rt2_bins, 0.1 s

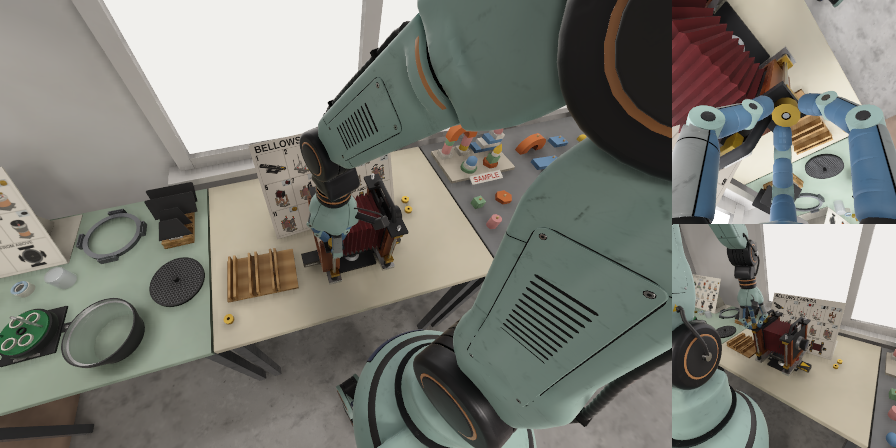R 309 40 257, 1 0 -100, -19 98 0, 25, tips 0 -19 147, 20 11 146, -17 8 146. Base. Camera 33 177 771, 50 -26 -83, -46 -89 0

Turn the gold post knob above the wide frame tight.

0 128 128 128 128 128 168 204 128 128 128 128 128 128 128 128 128 128 128 128
